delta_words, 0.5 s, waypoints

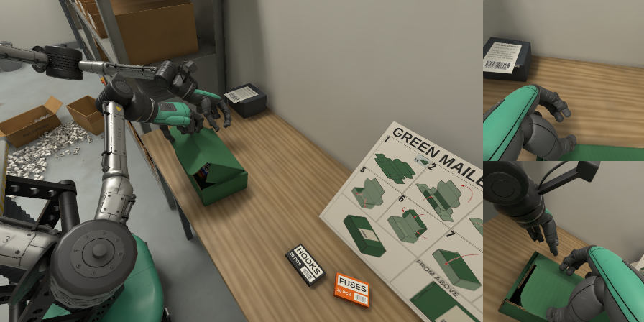R -161 449 549, 9 98 19, 87 -17 47, 60, tips 15 9 125, 23 84 125, 6 84 125, -10 41 66, -21 39 59. L -61 493 643, 40 72 -56, -66 -20 -73, 28, tips 15 -25 124, 24 -68 125, 6 -68 125, -10 -40 66, -21 -39 59. Base. Camera 1394, 1 72 70, 100 -1 0

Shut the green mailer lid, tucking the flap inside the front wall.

R right 1 down 2 tipaway 0 close 2t500503500i500501500l500500499 L right 6 down 4 near 8 cw 1 tipleft 1t501500500i500500500r500500500l500500500 B500500500
